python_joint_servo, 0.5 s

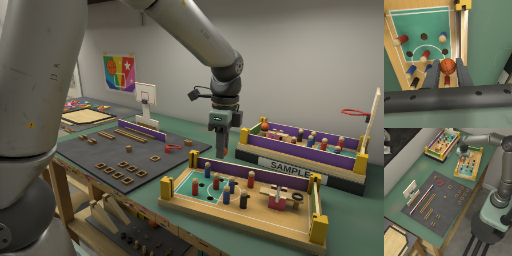R joints 43 15 31 109 -9 58 -112, 472 -126 955, 0 0 -100, 97 24 0, 27. Torso joints 427. Base. Camera -36 -403 1221, 76 56 -33, 60 -80 1
arm.servo_j([0.755, 0.270, 0.548, 1.899, -0.160, 1.016, -1.955])
arm.gripper.move(0.027)
torso.move(0.427)
base.move(0.000, 0.000, 0.000)

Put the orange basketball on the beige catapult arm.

arm.servo_j([0.917, 0.399, 0.449, 1.712, -0.191, 1.070, -2.210])
arm.gripper.move(0.024)
